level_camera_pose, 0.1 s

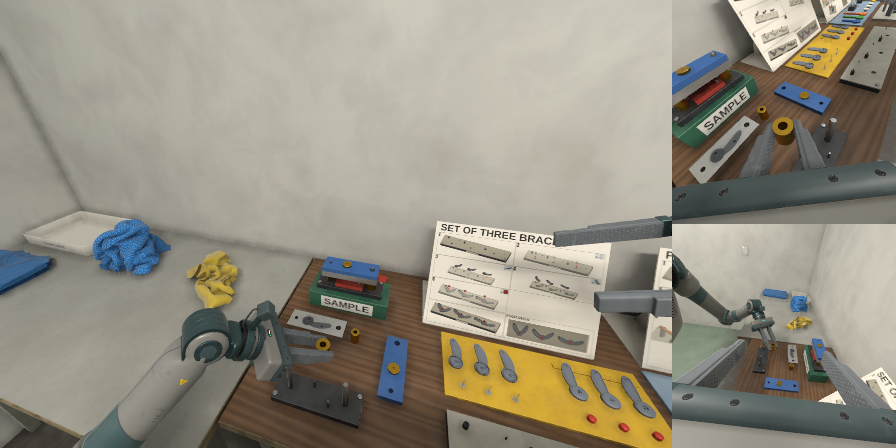R 338 228 287, -88 35 31, 32 -2 95, 128. L -29 536 377, 73 60 33, 41 0 -91, 31. Base. Camera 639, 0 49 87, 100 0 0
R585557322412535531532498595128 L493634344573560533541500409031 B500500500

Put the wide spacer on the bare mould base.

L500629333574559532540500408021
